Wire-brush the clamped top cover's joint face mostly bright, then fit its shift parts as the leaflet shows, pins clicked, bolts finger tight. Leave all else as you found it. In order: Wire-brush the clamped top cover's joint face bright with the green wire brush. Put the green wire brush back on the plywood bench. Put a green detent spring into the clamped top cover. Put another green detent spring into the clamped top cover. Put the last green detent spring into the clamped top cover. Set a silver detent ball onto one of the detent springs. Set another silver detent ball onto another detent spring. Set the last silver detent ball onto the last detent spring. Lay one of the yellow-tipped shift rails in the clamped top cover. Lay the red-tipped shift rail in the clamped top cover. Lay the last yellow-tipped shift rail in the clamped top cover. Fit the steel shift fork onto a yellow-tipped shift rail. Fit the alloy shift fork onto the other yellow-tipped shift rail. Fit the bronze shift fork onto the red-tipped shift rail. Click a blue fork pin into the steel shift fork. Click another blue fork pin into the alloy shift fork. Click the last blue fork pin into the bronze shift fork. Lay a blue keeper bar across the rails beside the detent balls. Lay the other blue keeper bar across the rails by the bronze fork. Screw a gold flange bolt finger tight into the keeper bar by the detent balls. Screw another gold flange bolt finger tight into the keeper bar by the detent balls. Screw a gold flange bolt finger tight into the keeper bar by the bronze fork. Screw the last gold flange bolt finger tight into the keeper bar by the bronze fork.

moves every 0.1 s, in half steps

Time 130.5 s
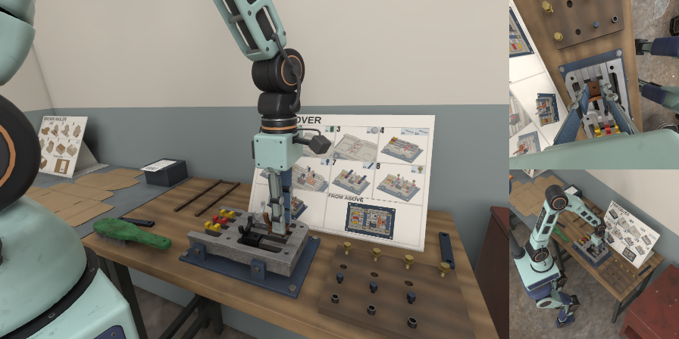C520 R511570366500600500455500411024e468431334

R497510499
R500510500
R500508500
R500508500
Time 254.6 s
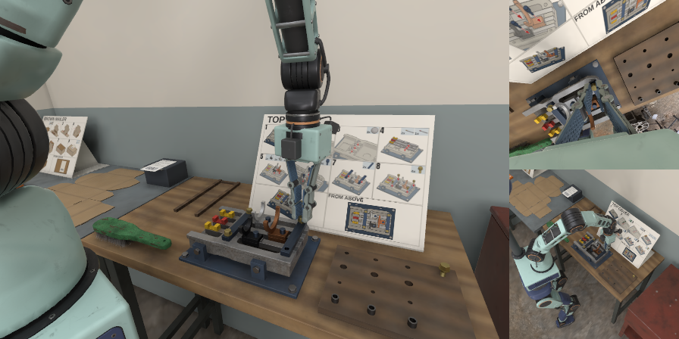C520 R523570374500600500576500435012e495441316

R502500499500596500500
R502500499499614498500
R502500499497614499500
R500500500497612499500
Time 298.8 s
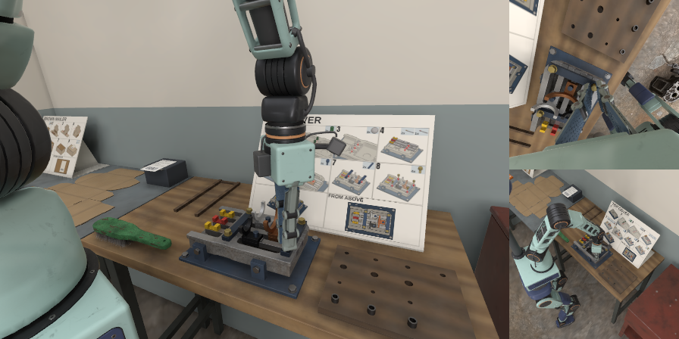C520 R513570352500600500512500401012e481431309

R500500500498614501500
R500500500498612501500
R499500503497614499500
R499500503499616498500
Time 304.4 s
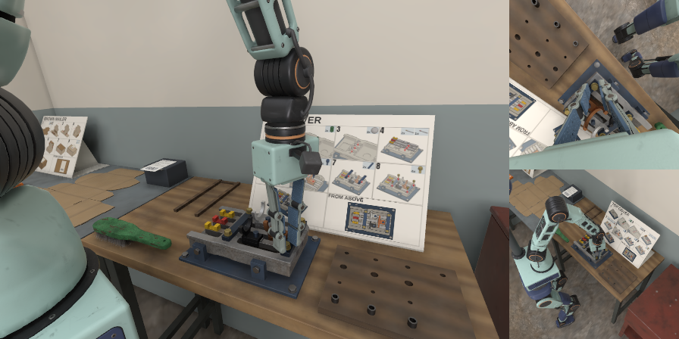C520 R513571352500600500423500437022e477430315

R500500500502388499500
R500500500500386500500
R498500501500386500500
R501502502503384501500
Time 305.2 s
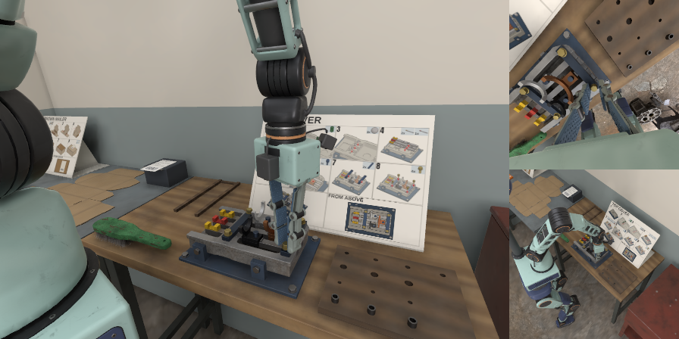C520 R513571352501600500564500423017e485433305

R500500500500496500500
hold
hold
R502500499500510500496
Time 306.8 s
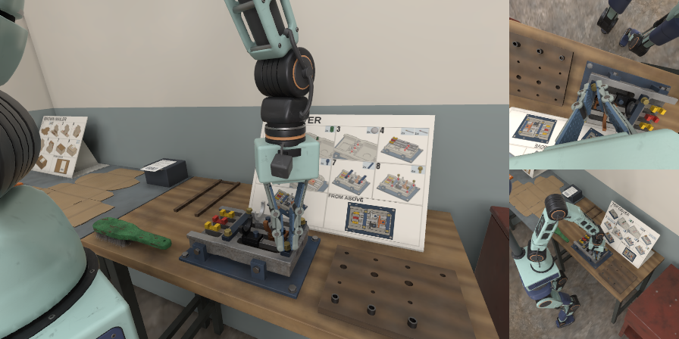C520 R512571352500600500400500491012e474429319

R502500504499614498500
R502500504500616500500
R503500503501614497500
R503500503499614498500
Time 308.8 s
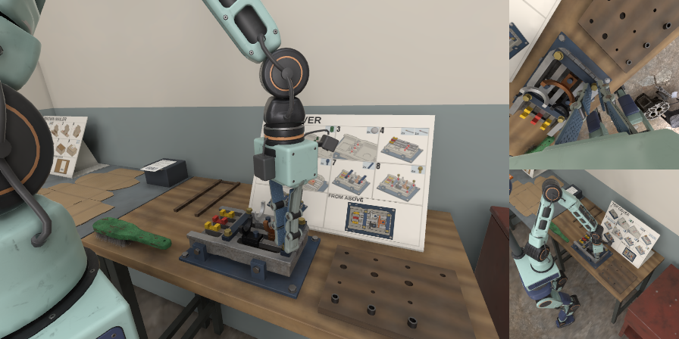C520 R512571353500600501550500414021e456434345

hold
R500500500
R500500500499500498500
R500500500
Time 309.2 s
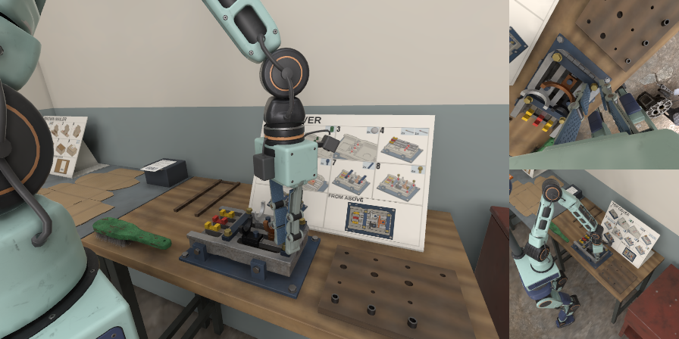C520 R512571352501600500549500413022e455434345

R500500500500500500500
R500500500
R500500500500492500500
R498500501500454500500
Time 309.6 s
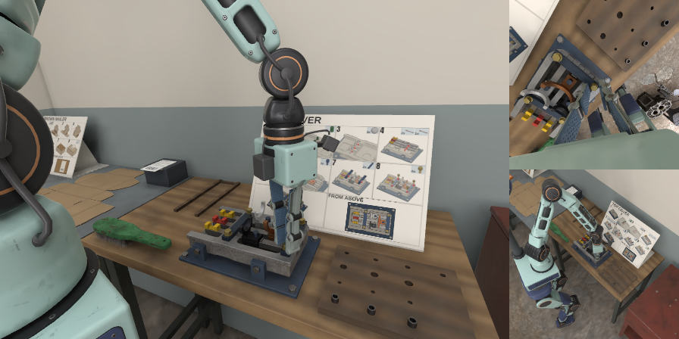C520 R512571352501600500551500414022e455434345

R498500501500412500500
R499500498501390502500
R500500500499386503500
R502500499500386500500
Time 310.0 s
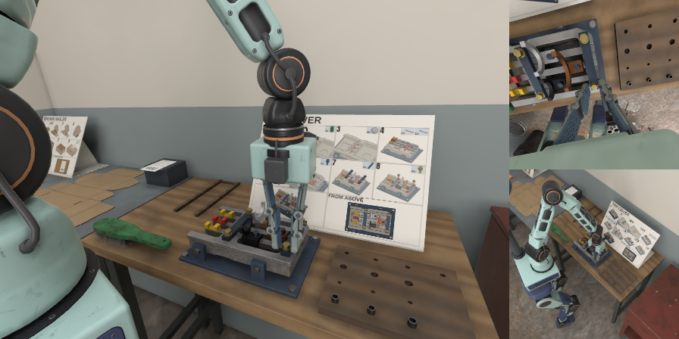C520 R512571352500600500596500472022e460432339

R500500500500386500500
R500500500500386500500
R501500502501386502500
R500500500501386502500
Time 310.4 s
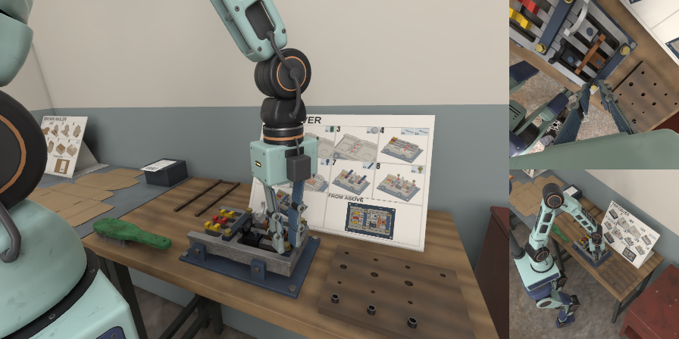C520 R512571353500600500584500555022e464430333

R500500500501388502500
R500500500500386500500
R502500499500386500500
R500500500501386502500
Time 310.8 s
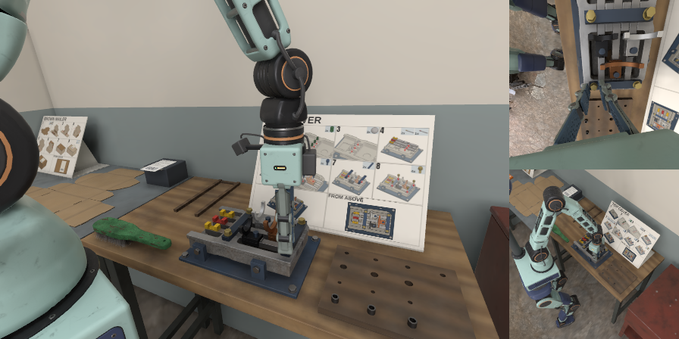C520 R512571352501600500513500599022e467429328

R500500500501386502500
R500500500500386500500
R500500500500388500500
R500500500501386502500
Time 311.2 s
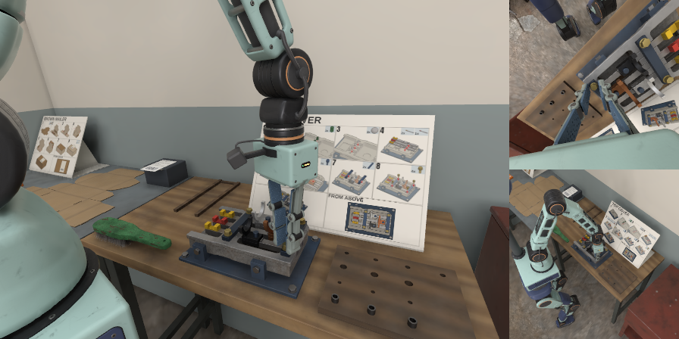C520 R512571352501600500433501574022e471429324

R502500499501386502500
R502500499500384500500
R500500500500386500500
R500500500501386502500
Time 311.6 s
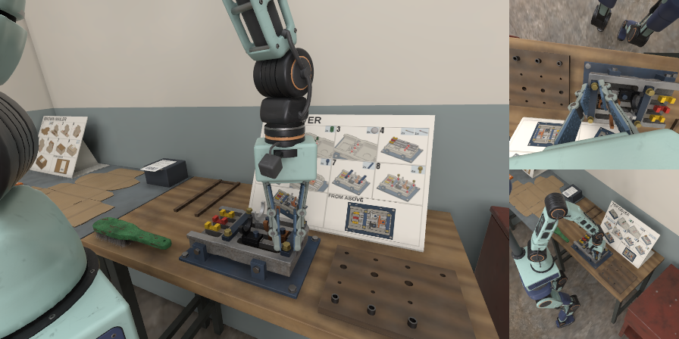C520 R512571352501600500400501509022e474429319

R500500500501386502500
R500500500502388499500
R500500500502386499500
R500500500500384500500
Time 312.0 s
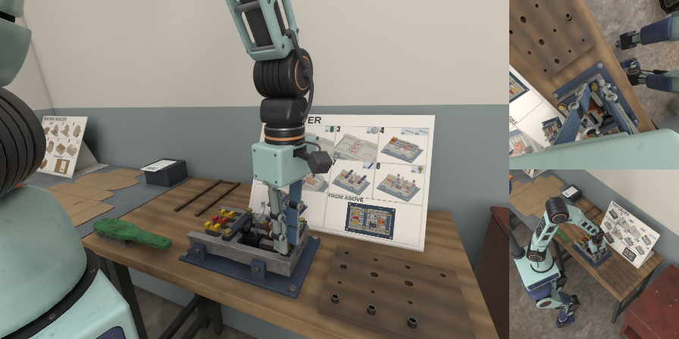C520 R512571352501600500437501422022e478430314

R500500500501388502500
R500500500501388502500
R502500499502384499500
R501500502502386499500
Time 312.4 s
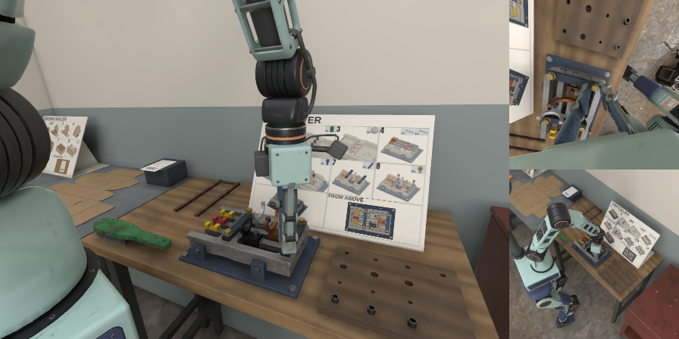C520 R513571352501600500518500402022e482431309

R500500500500394500478
R502500499500434500500
R500500500500478500500
hold
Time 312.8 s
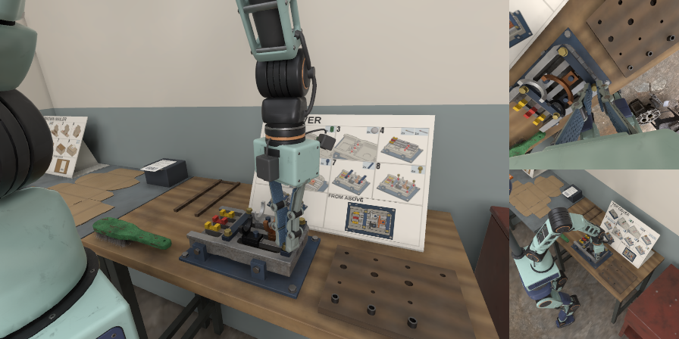C520 R513571352501600500564500423012e485433305

hold
hold
R499500498500546500500
R499500498500592500500
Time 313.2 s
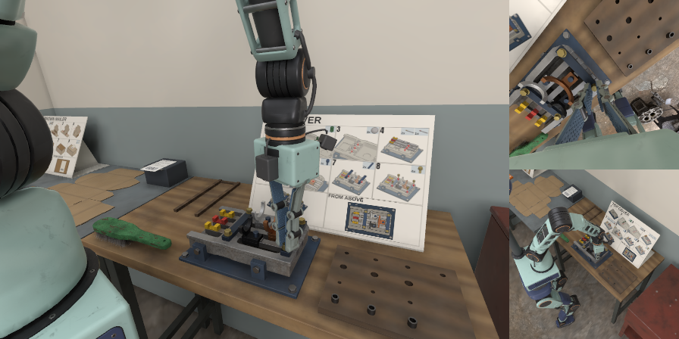C520 R513571352501600500553500415012e484432306

R499502498498608501500
R500502500498608501500
R498502501498608501500
R498500501499606498500
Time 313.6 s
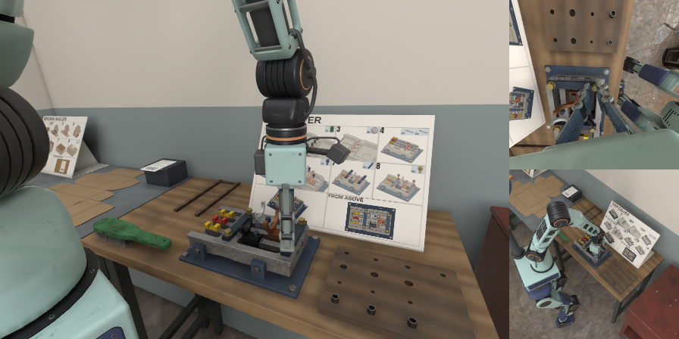C520 R513571352500600500475500403012e480431311

R498500501499608498500
R499500503498608501500
R499502503498606501500
R500502504500608500500
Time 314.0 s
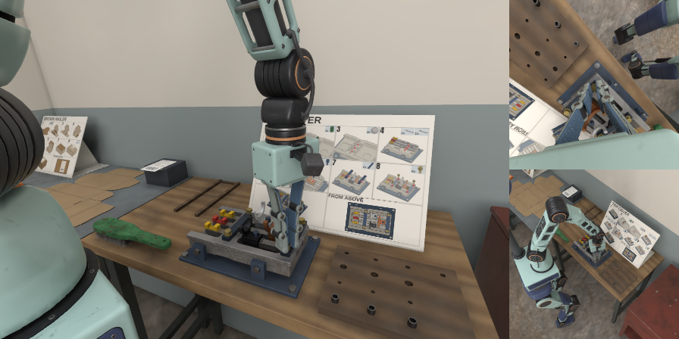C520 R512571352500600500417500444012e476430316

R500502504500608500500
R500502504499608498500
R502502504499608498500
R502502504500608500500
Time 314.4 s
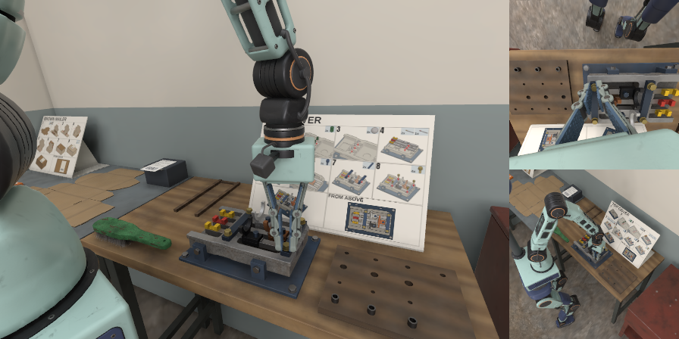C520 R512571352500600500405500531012e473429321

R502502506502608499500
R504500505499608498500
R503500503499608498500
R503500503501608497500
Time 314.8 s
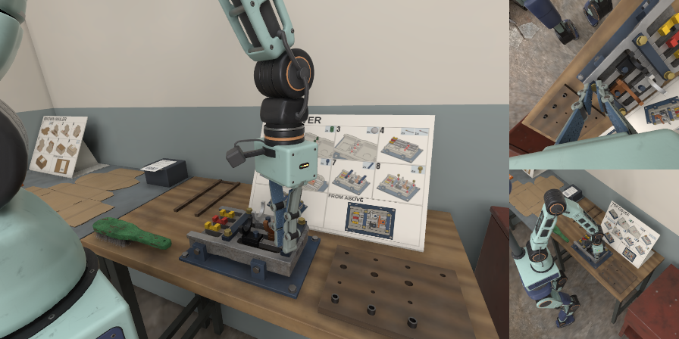C520 R512571352499600500457500590012e470429325

R505500502501608497500
R505500502499608498500
R504500500499608498500
R504500500499610498500
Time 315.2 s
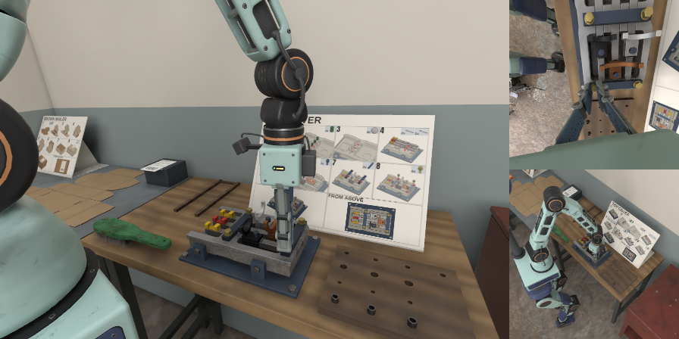C520 R511571352500600500526500596012e467430330

R504500498499608498500
R504500498499608498500
R503500497497610499500
R503500497497610499500
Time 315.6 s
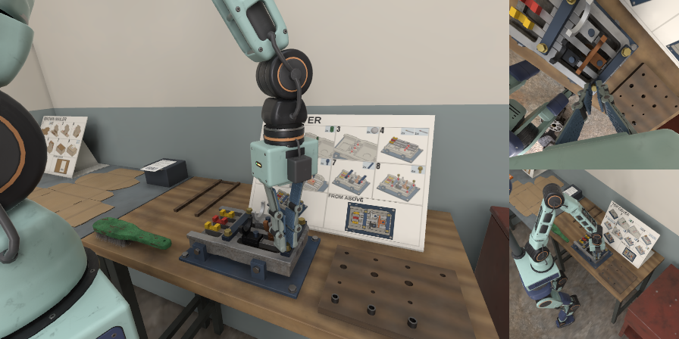C520 R512571353500600501593500538012e463430334

R501500497497608499500
R500500496497606499500
R500500496497608499500
R498500496497602499500e482508523
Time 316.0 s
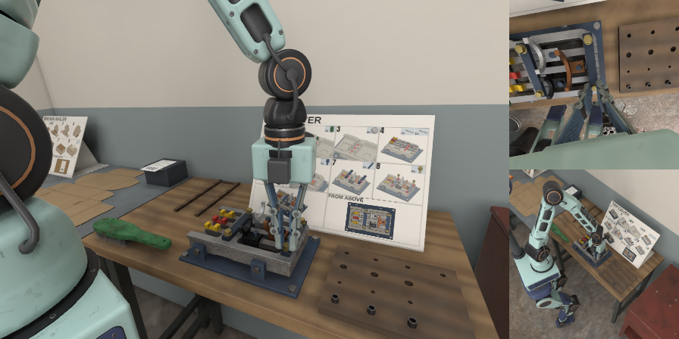C520 R512571353500600501591500459012e459432340

R498500496497574499500
R498500496500544500500
R497500497500532500500
R497500497498528501500
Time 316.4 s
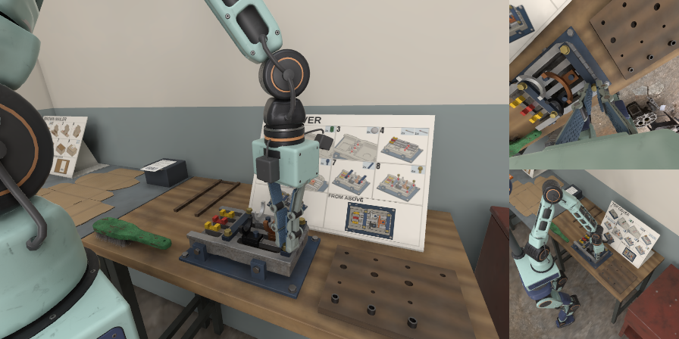C520 R512571353501600501566500425012e457433343

R497500497498526501500
R497500497498526501500
R497500499498520501500
R497500499500514500500
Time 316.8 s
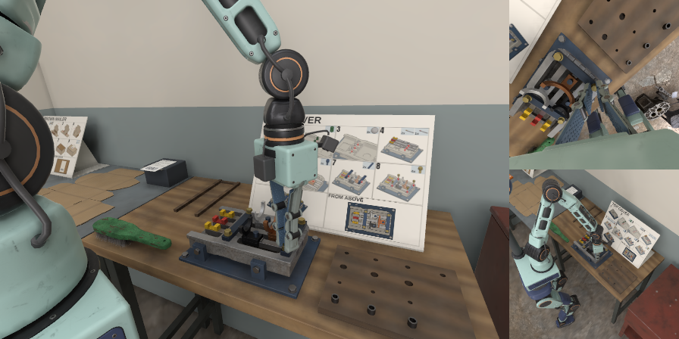C520 R512571353501600500551500414012e456434345

R497500499500510500500
R500500500500500500500
hold
hold
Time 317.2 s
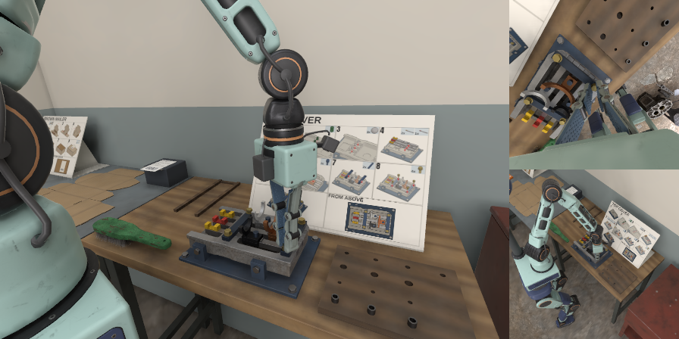C520 R512571353501600500549500413012e456434345

hold
hold
R500500500500500500510
hold
hold
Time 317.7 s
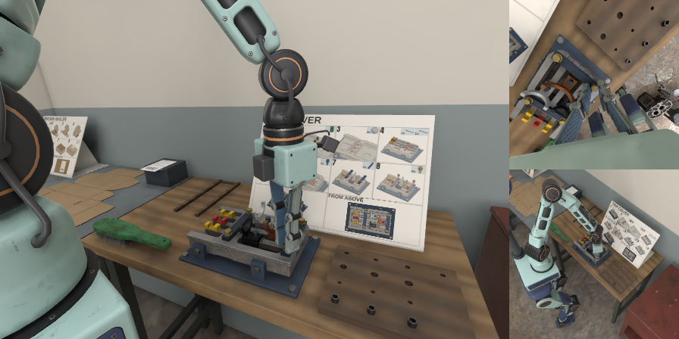C520 R512571353501600500549500413022e456434345

hold
hold
hold
R500486500
R500470500500498500500
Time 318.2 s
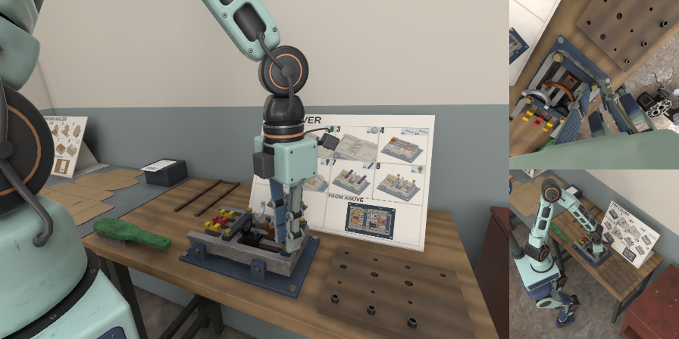C520 R512569353501600500549500413022e455433344

R503456501500494500500
R506448499500488500540
R514446498500474500540
R524448494499458503540
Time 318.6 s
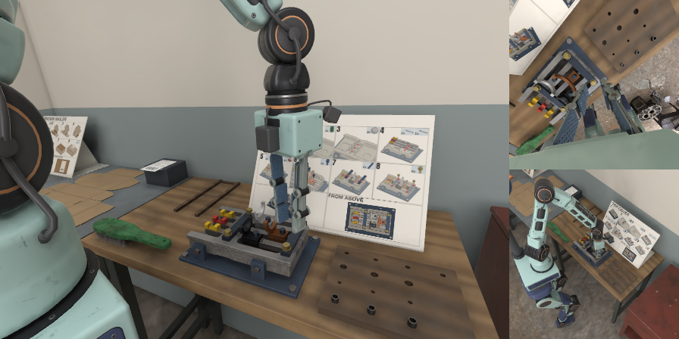C520 R514558352501600501562500421037e451429337

R540448492499438503539
R554446490500422500500
R566448487500412500500
R571452487498412501500
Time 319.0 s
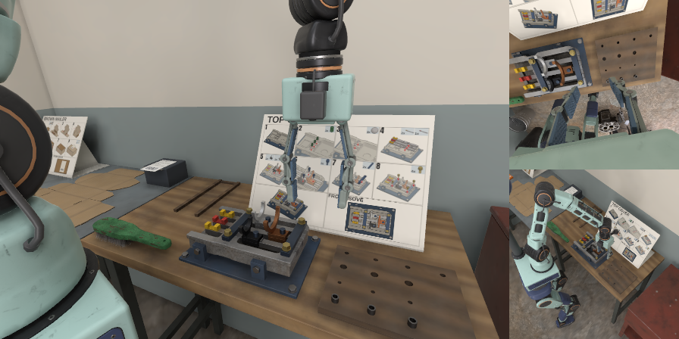C520 R527546349500600500595500469070e455427330

R566460487498426501500
R554466490500442500500
R540474492500462500500
R526482495500478500500
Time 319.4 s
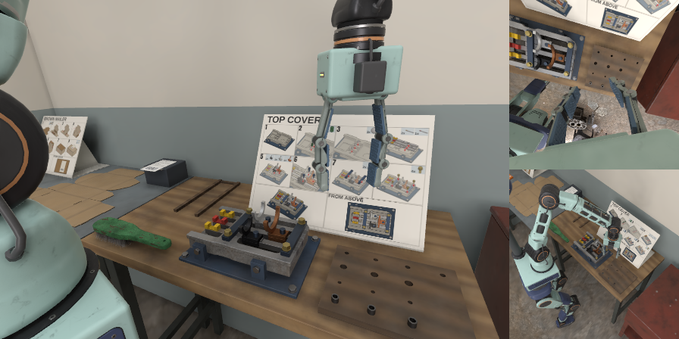C520 R537539347500600500600500507070e461428330

R512492497
R504498498
R500500500500500500500
hold
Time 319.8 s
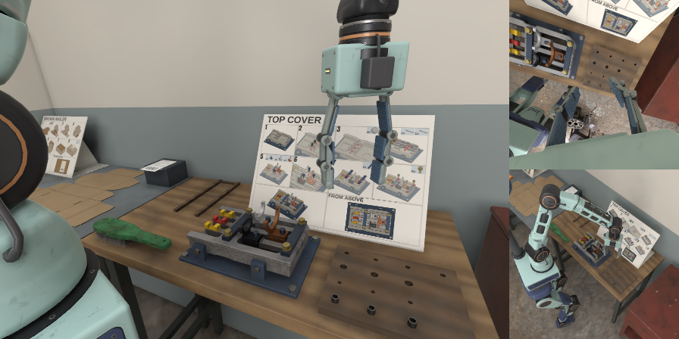C520 R538539347500600500600500510070e462429330

hold
hold
hold
hold
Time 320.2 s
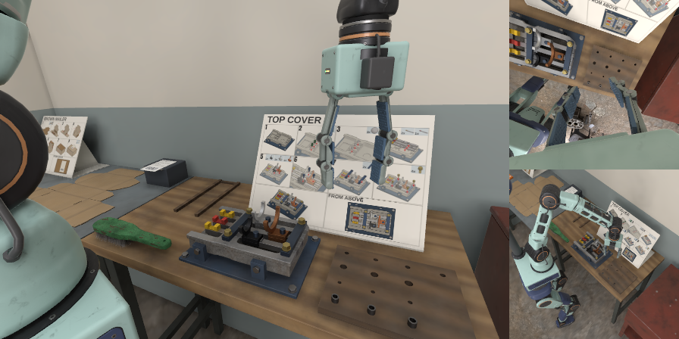C520 R538539347500600500600500510070e462429330

done
